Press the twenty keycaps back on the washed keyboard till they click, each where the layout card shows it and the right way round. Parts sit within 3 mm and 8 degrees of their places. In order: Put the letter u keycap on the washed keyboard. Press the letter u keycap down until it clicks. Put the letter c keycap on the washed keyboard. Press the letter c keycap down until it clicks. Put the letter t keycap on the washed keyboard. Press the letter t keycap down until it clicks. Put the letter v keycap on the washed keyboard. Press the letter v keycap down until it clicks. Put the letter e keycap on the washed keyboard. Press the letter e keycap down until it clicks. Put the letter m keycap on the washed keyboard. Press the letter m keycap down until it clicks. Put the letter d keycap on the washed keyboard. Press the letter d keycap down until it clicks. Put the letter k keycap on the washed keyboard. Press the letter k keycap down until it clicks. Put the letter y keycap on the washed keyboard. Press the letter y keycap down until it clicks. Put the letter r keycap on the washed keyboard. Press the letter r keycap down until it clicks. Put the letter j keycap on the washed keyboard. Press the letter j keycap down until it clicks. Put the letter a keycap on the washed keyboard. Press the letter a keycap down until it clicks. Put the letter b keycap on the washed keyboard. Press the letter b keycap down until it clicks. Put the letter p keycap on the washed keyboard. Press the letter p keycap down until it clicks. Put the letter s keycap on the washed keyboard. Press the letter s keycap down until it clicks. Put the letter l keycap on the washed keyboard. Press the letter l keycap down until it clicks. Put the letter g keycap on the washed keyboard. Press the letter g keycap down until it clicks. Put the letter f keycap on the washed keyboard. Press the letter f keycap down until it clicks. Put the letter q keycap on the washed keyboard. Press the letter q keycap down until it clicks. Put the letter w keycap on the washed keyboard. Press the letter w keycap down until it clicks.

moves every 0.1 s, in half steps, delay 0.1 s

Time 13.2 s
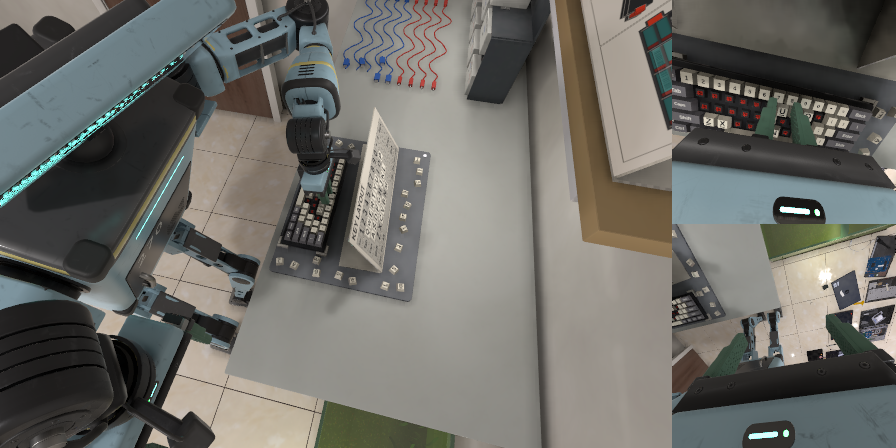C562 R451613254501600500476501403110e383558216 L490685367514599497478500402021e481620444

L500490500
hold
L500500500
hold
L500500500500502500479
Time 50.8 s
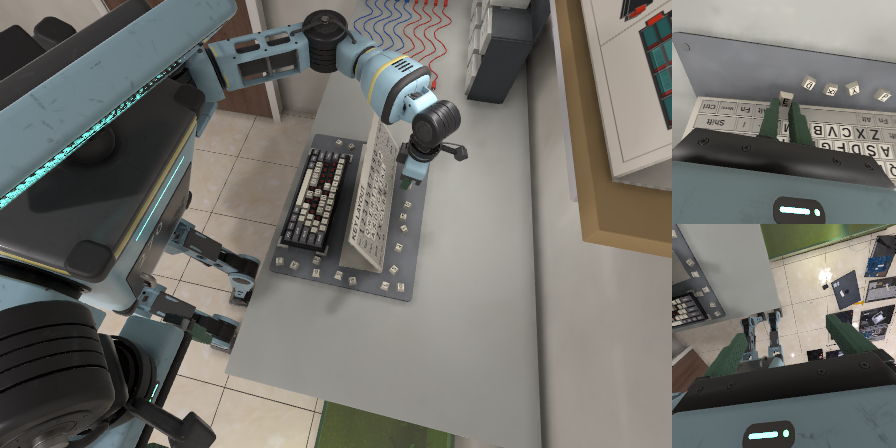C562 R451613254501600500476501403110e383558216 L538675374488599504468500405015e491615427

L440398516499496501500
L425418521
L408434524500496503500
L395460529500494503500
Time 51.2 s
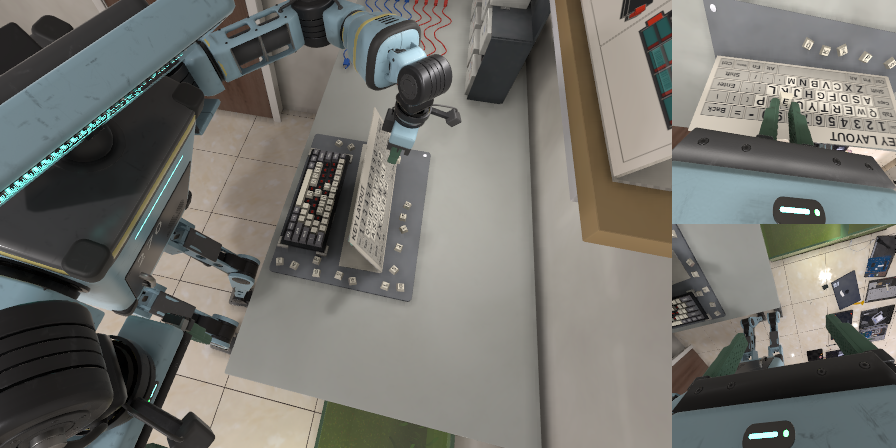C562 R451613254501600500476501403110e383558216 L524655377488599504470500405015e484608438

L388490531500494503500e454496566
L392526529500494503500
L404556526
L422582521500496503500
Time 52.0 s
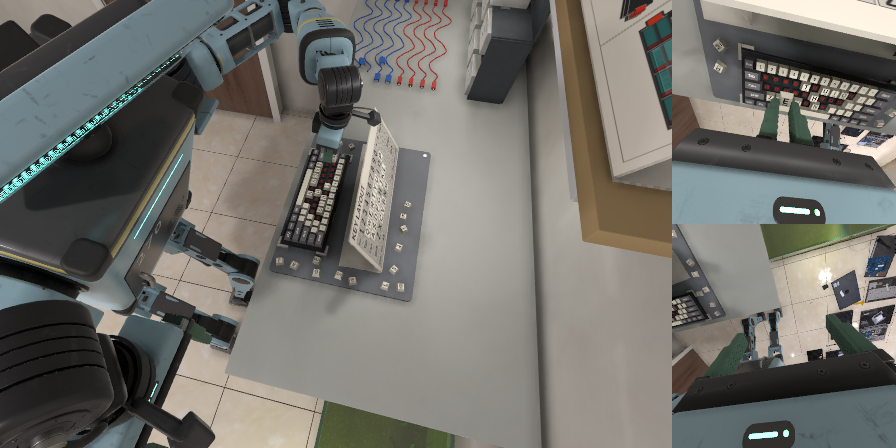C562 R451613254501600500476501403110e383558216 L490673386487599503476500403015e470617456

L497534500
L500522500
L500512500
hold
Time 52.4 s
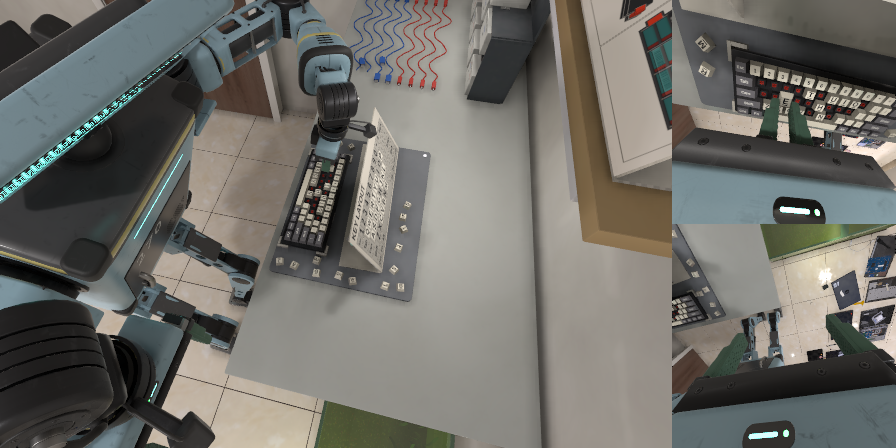C562 R451613254501600500476501403110e383558216 L490680386486599503477500403015e470619456

hold
Le501492499
hold
L500500500
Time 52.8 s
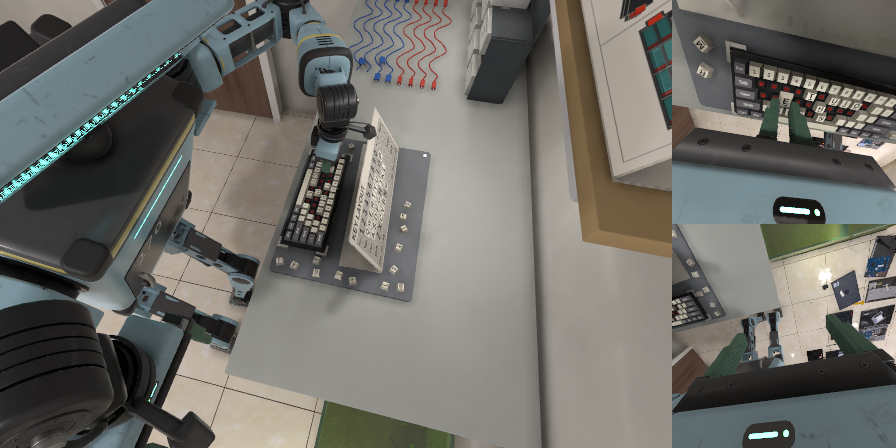C562 R451613254501600500476501403110e383558216 L490680386486599503477500403015e470619456

hold
L500502500
L500508500
L501516499501498499500
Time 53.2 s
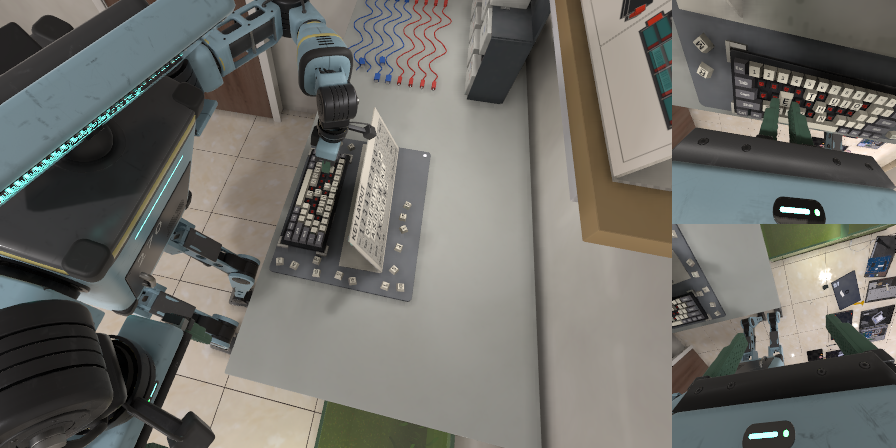C562 R451613254501600500476501403110e383558216 L490681386486599503477500403015e470619456

L501520499
L500518500
L500516500
L500512500
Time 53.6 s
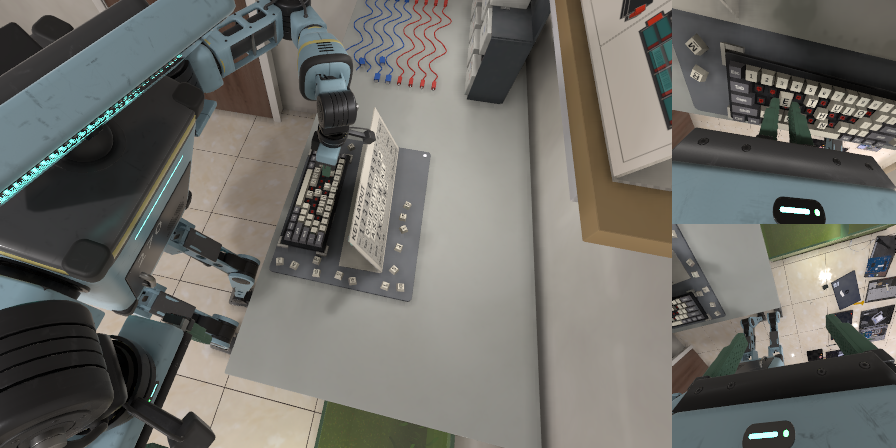C562 R451613254501600500476501403110e383558216 L490684386487599503478500403015e471620456

L500508500
L500504500500500500510
L500500500500500500506
L500500500
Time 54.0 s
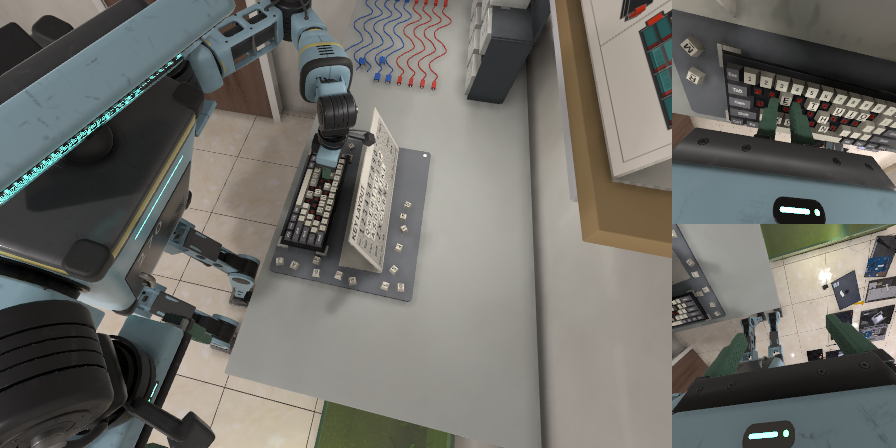C562 R451613254501600500476501403110e383558216 L490686386487599503478500402020e471621456

hold
L500498500
L500492500
L500486500
L500488500
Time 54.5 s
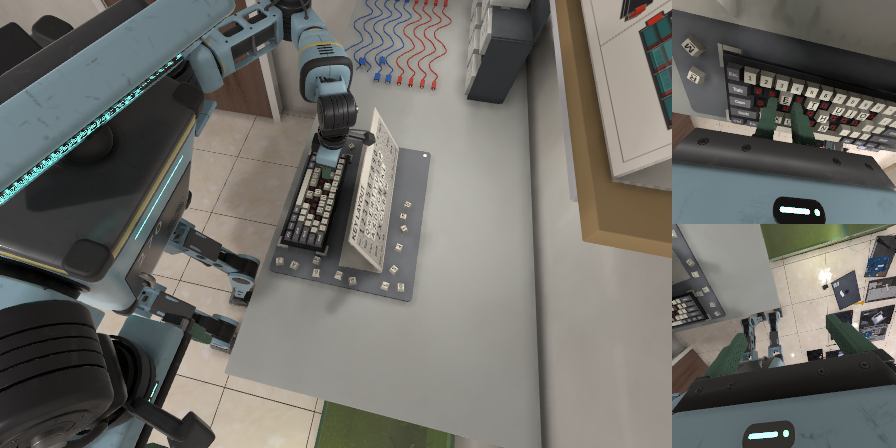C562 R451613254501600500476501403110e383558216 L490684386487599503478500403021e471620456

hold
L500500500
hold
L500500500500500500479
hold
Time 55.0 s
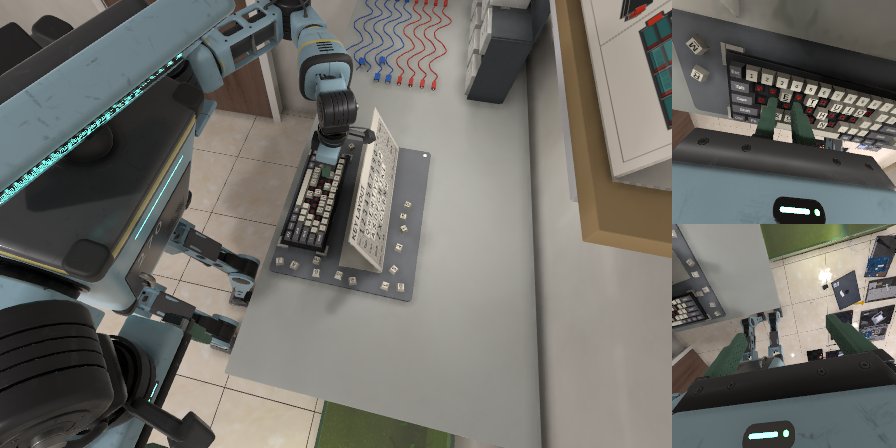C562 R451613254501600500476501403110e383558216 L490683386487599503478500402021e471620456

hold
hold
L500502500
L500508500
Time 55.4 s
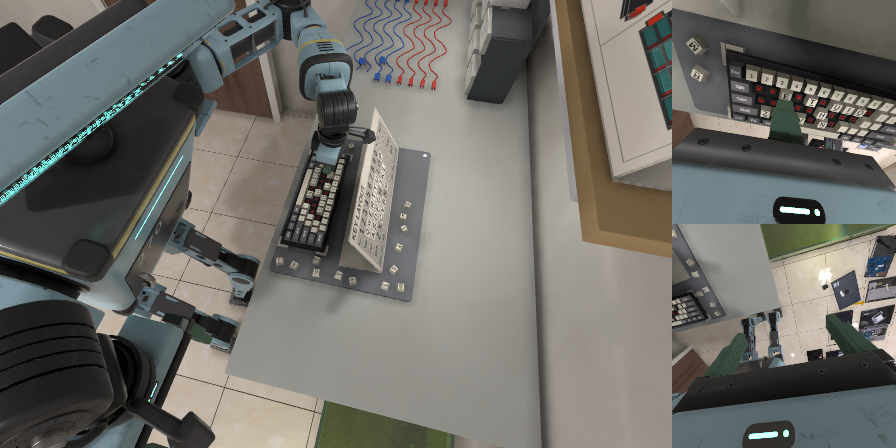C562 R451613254501600500476501403110e383558216 L490683386487599503478500403000e471620456

L500514500
L500516500
L500516500
L500518500
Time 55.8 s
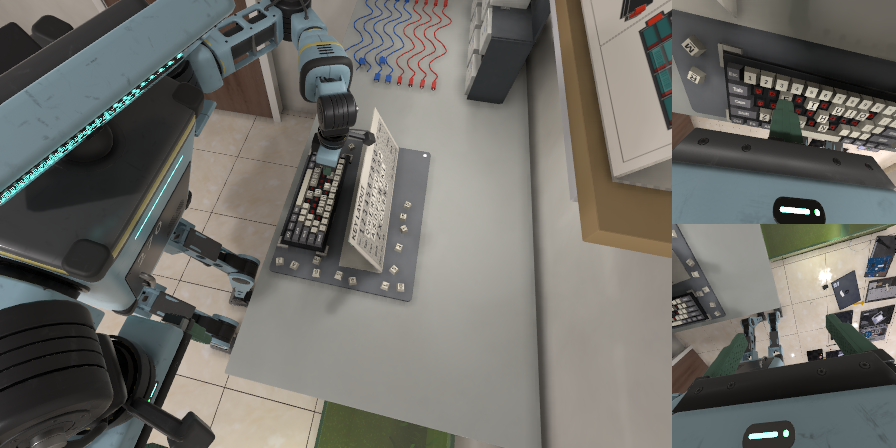C562 R451613254501600500476501403110e383558216 L490685386487599503478500402000e471621456

L500520500
L500520500
hold
hold
L500506500
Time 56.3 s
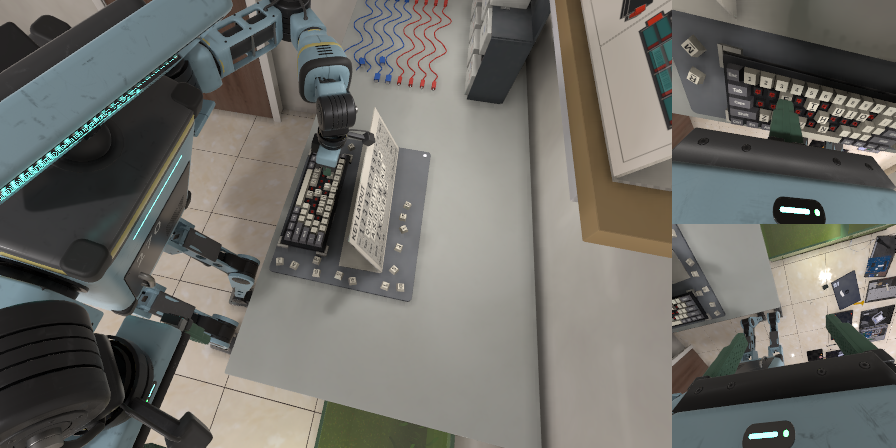C562 R451613254501600500476501403110e383558216 L490685386488599503478501402000e471621456

L500492500500496500500
L500486500500482500500
L499482504499466501526
L498480511497446506500
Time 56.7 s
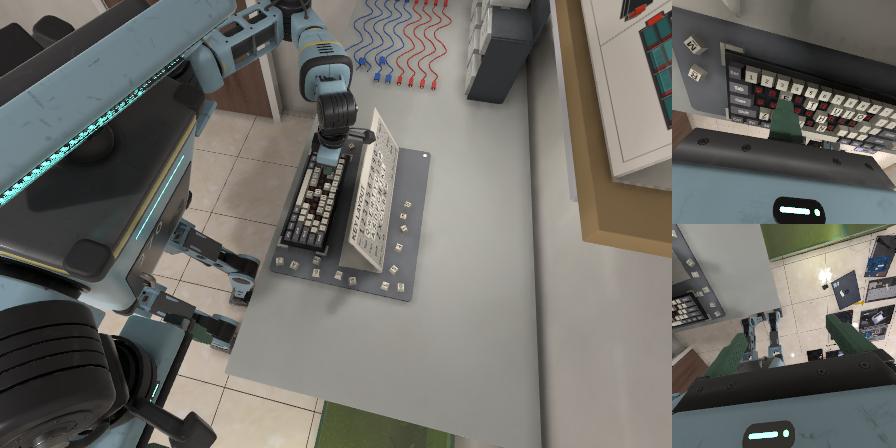C562 R451613254501600500476501403110e383558216 L490684386487599502487501401000e470621457

L499480518498430509500e471488525
L501480528499420510500
L503480532496420510500
L506482538495422509500
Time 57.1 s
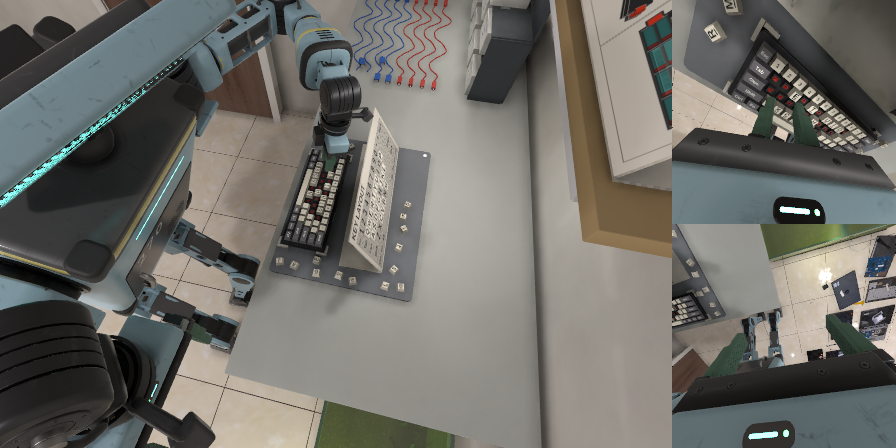C562 R451613254501600500476501403110e383558216 L490679391482598493538500408026e462619463

L508486542493422507500
L512488543493422507500
L516488545493420505500
L518492546493420505500
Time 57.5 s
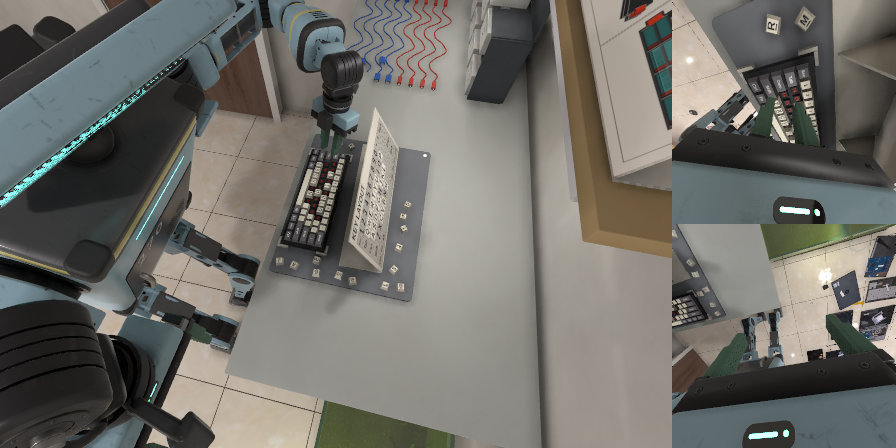C562 R451613254501600500476501403110e383558216 L492676400486597479583500444026e448620471

L522496547492422503500
L529500545490422502500
L536506544490422499500
L540518536491428498500
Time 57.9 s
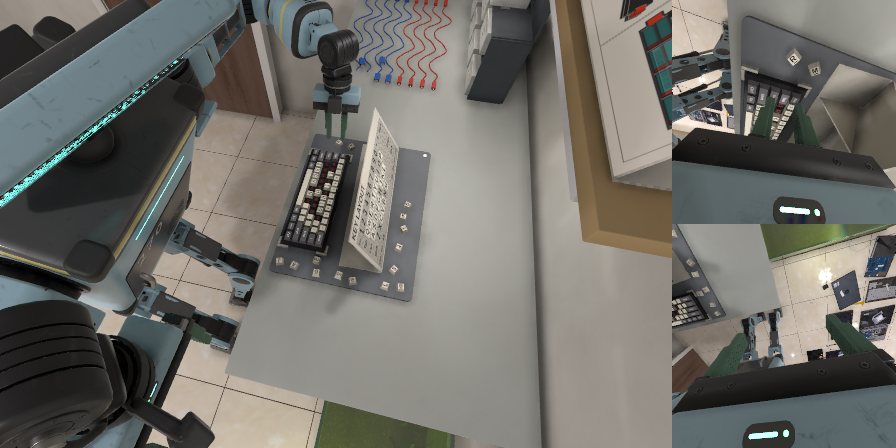C562 R451613254501600500476501403110e383558216 L497675410500595468600500500026e436621475

L541528526493436499500
L533534514494452500500
L523534502496468499500
L513526495499482499500
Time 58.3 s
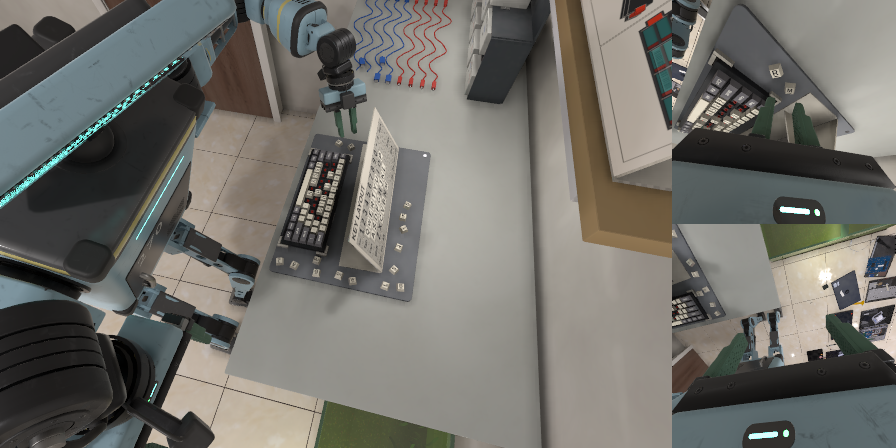C562 R451613254501600500476501403110e383558216 L505682414514593466591501541026e434621476

L507514495500492497500
hold
hold
hold
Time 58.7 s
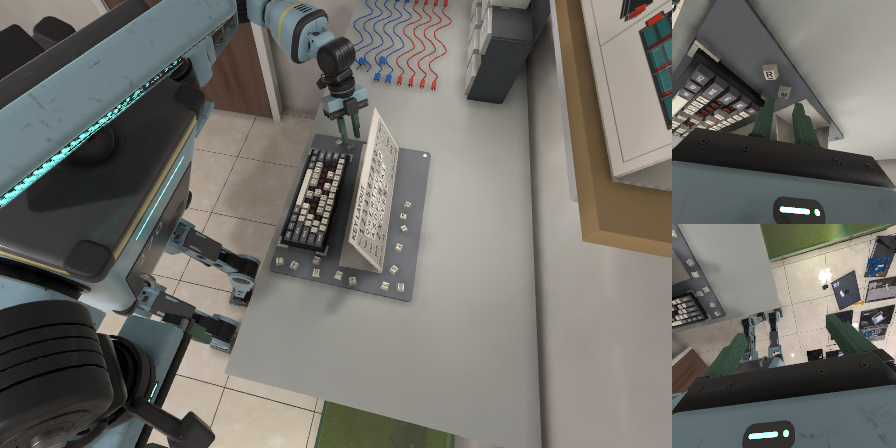C562 R451613254501600500476501403110e383558216 L506684414517593467588500547026e435621476

L501508496500498500500
L502516491
L504522490500498500500
L505522491500498500500
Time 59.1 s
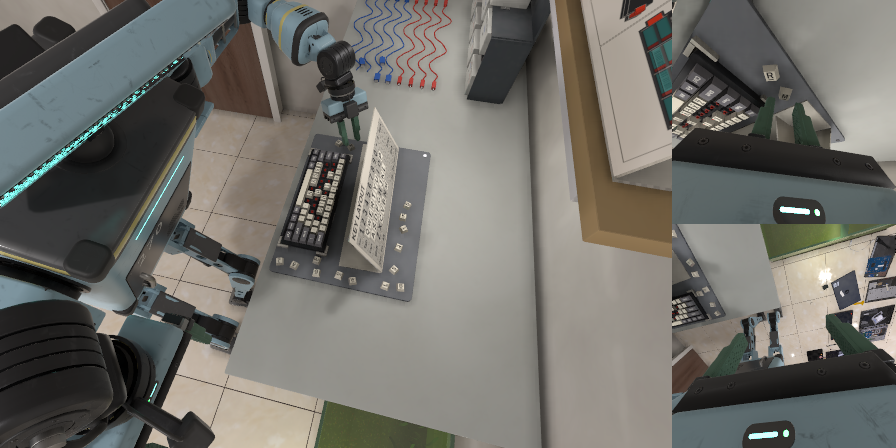C562 R451613254501600500476501403110e383558216 L507687412518593467588500548026e436621475

L503518494
L501512496
L503508497
L501504499500500500483
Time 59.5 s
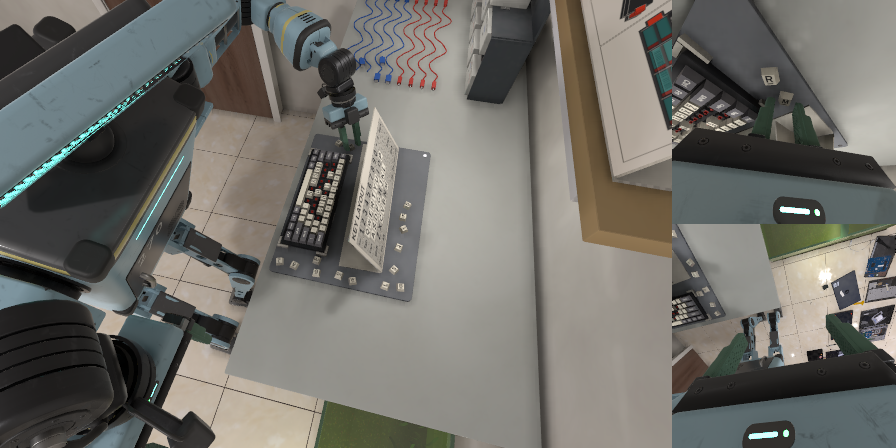C562 R451613254501600500476501403110e383558216 L507690411518593467588500548026e438622475

hold
L500500500
hold
hold
L497492503
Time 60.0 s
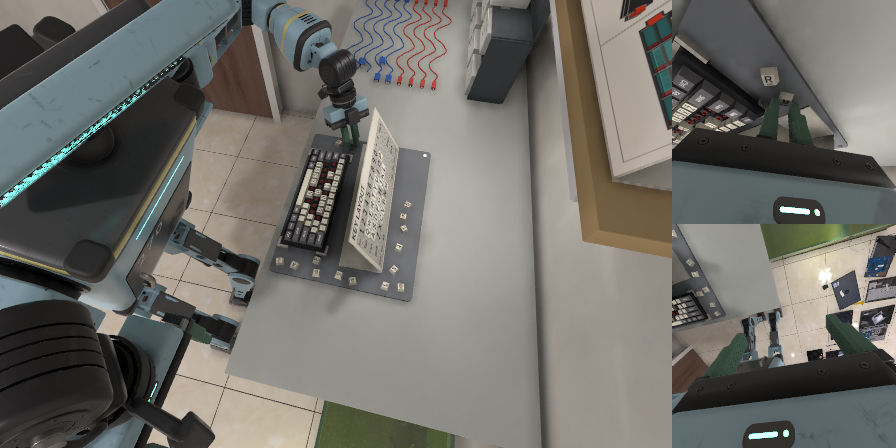C562 R451613254501600500476501403110e383558216 L507690411518593467588500548014e438622475

L495480506500502500500
L486468503500512500500
L473460494500526500500
L458458475500546500500
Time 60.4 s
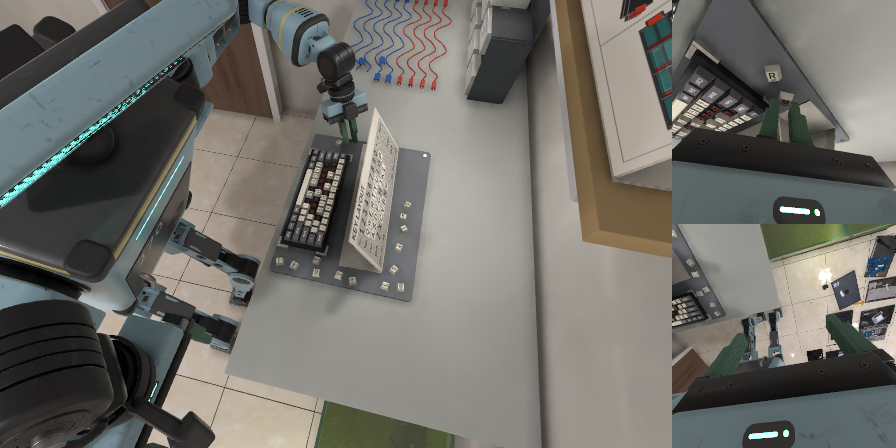C562 R451613254501600500476501403110e383558216 L504684411515593466592500540014e435621475

L448462456501562501500
L446470443501572501500
L449480440500574500500
L455486440499576501500
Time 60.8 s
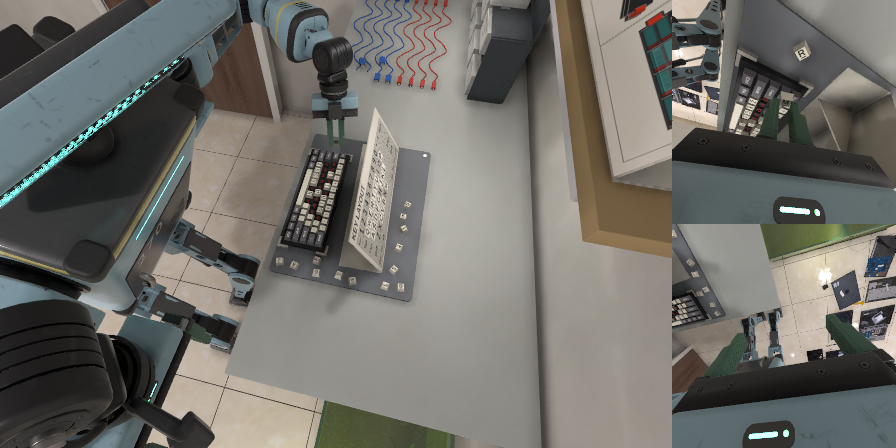C562 R451613254501600500476501403110e383558216 L493677401497593463600500491014e440621474

Re501500499 L459490441500576503500e564494474
L463492442501576501500e572488468
L466492442501576499500
L466498442500576500500
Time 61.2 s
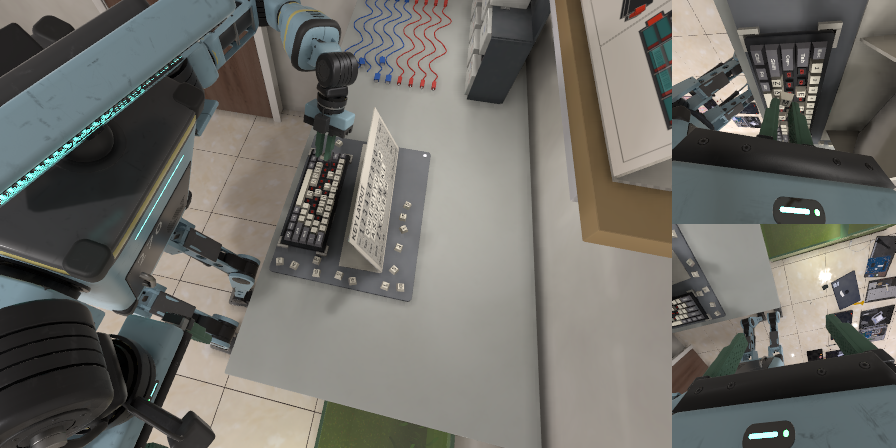C562 R451613254501600500476501403110e383558216 L485675388477593471579500438014e455619467

L469500442499576501500
L472502445500576500500
L475504445500574500500e578492433
L478506444500574500500
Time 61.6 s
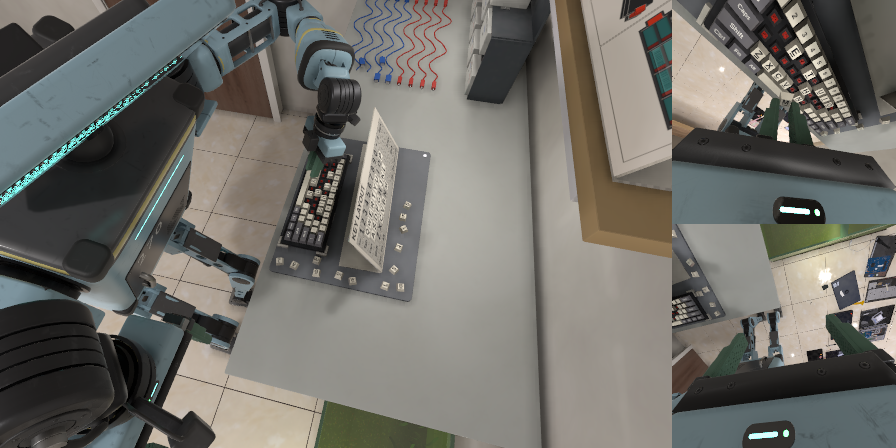C562 R451613254501600500476500403110e383558216 L479676376465593488533500405014e472619454

L482508451500568500500
L487510461500558500500
L490512472500544500500
L494512483500532500500
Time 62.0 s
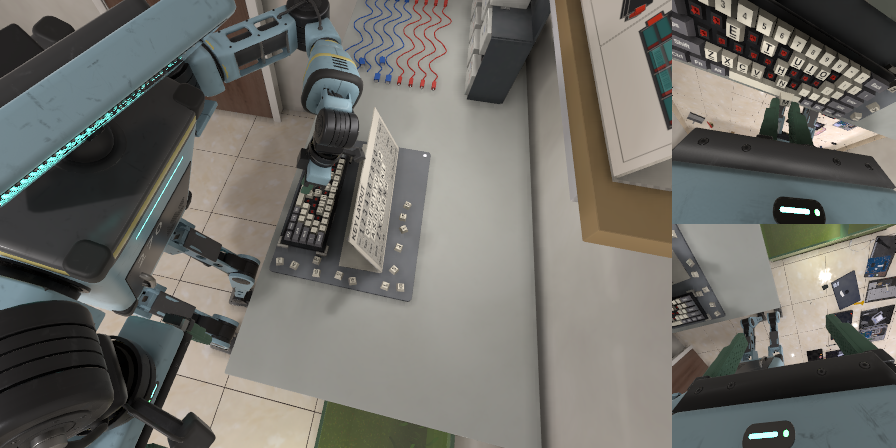C562 R451613254501600500476501403110e383558216 L476678367463593504489500401014e484619440

L498510493500522500500
L500506497500514500500
L499504499
L500502500501502499500
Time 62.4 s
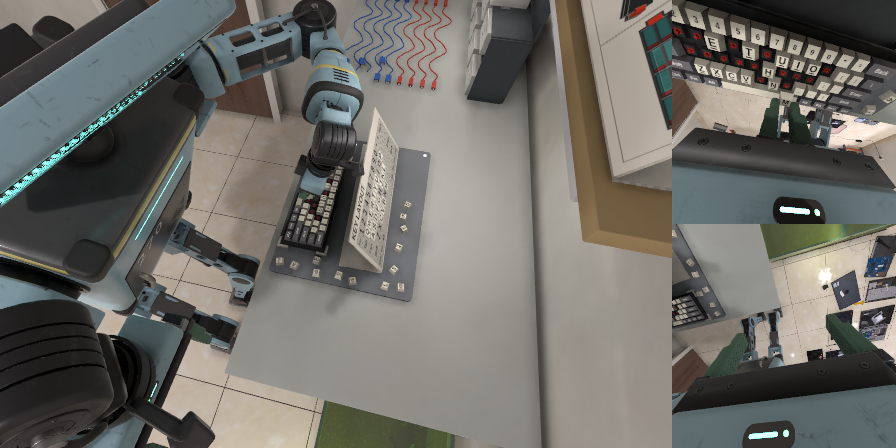C562 R451613254501600500476501403110e383558216 L475679366463593508478500403014e486620437

hold
hold
L500508500
L499516501499502501500
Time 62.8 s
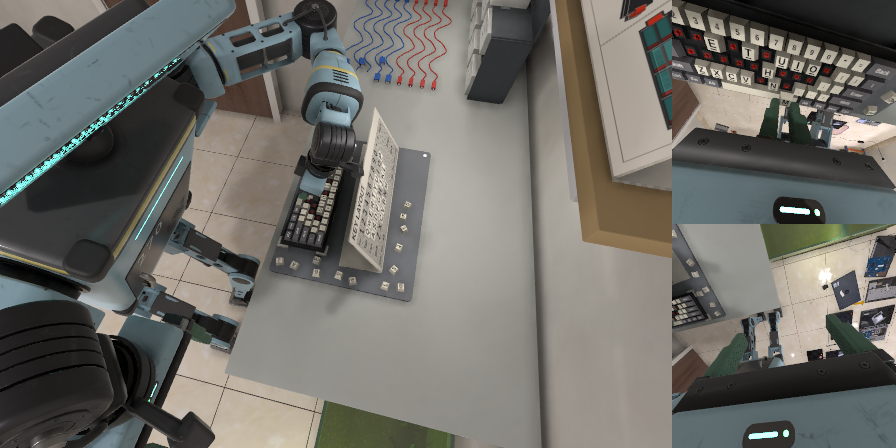C562 R451613254501600500476501403110e383558216 L475680366464593509477501403014e486620437

L500518503
L501518501
L500514500
L500512500
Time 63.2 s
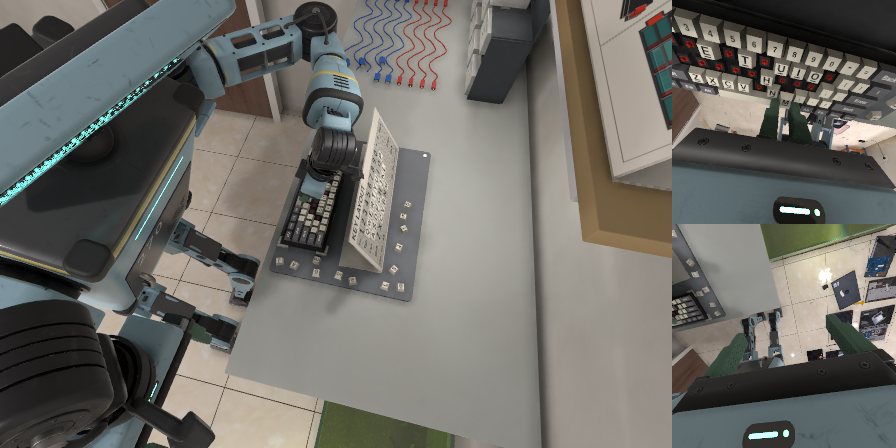C562 R451613254501600500476501403110e383558216 L475684367463593509477500403014e486622437

hold
L500504500500500500510e500494503
L500500500500500500507
hold
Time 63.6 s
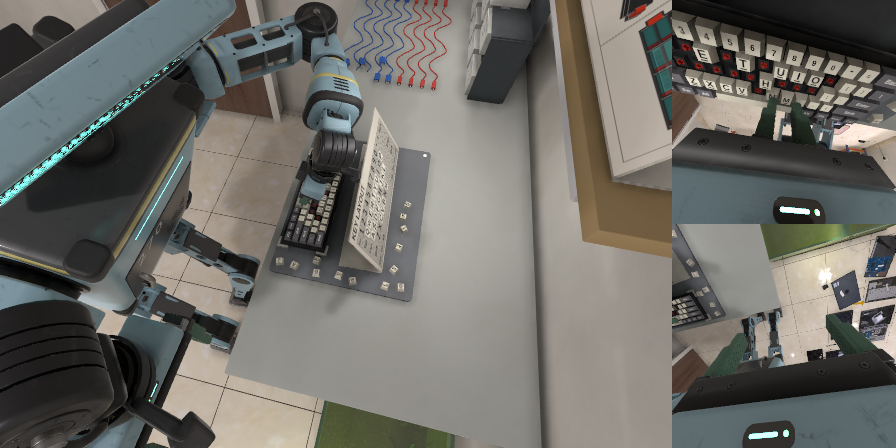C562 R451613254501600500476501403110e383558216 L476685367463593509477500403023e486622437

hold
hold
L500494500
L500488500
hold
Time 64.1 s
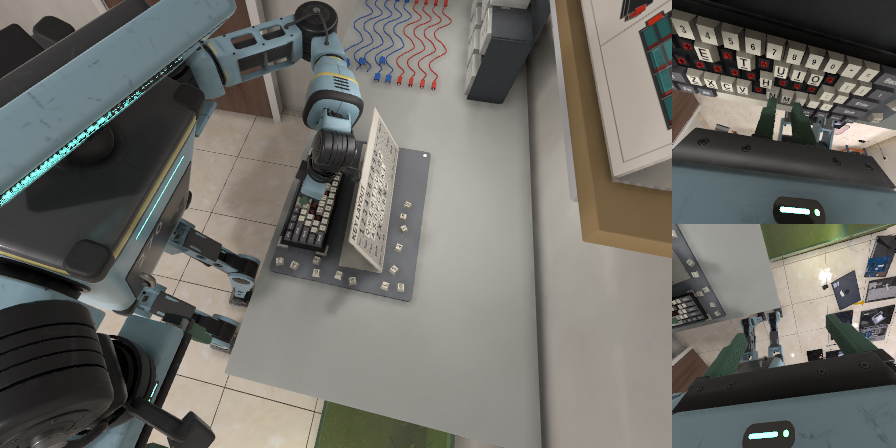C562 R451613254501600500476501403110e383558216 L476683367463593509477500403021e486621437

hold
hold
L500500500500500500479
hold
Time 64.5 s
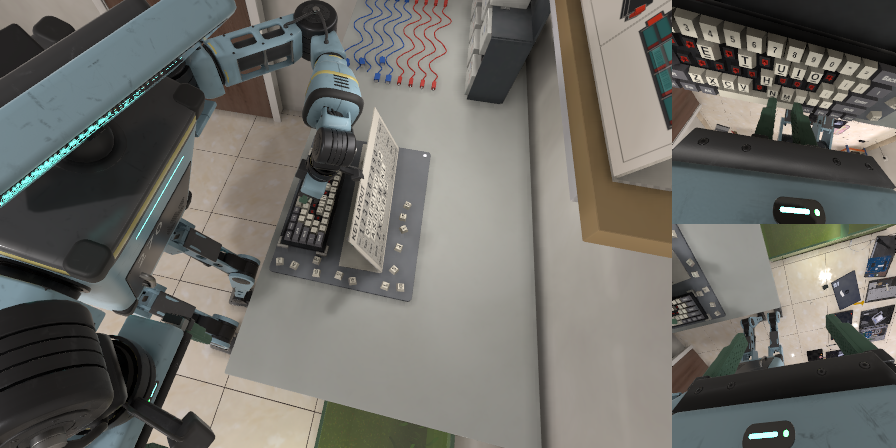C562 R451613254501600500476501403110e383558216 L476683367463593509477500403014e486621437

hold
hold
L500502500
L500510500
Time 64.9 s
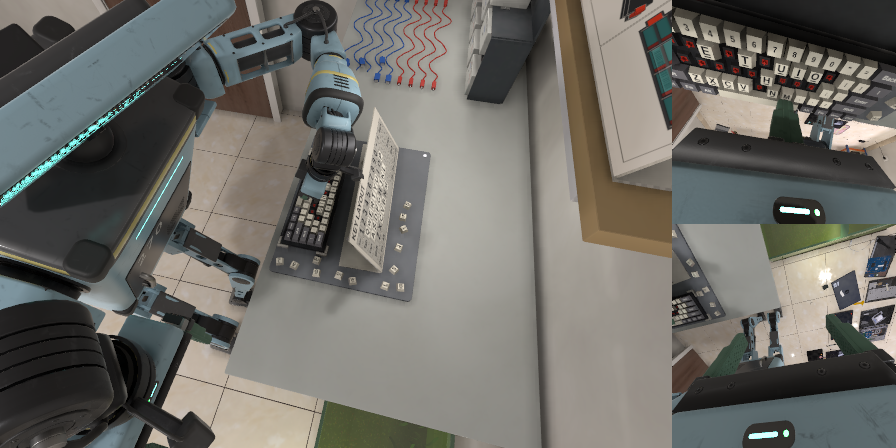C562 R451613254501600500476501403110e383558216 L476683367463593509477500403000e486621437

L500516500
L500516500
L500518500
L499520499
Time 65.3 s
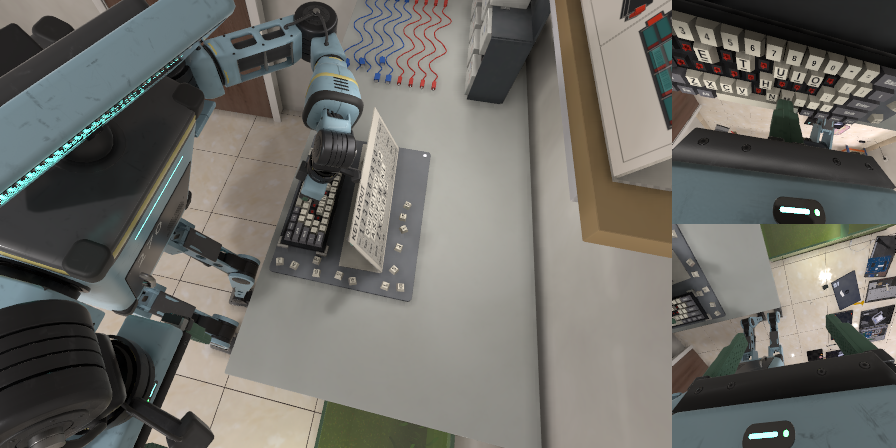C562 R451613254501600500476501403110e383558216 L476685367463593509477500403000e486622437

L499520499
hold
hold
L500506500
L500490500500502500500
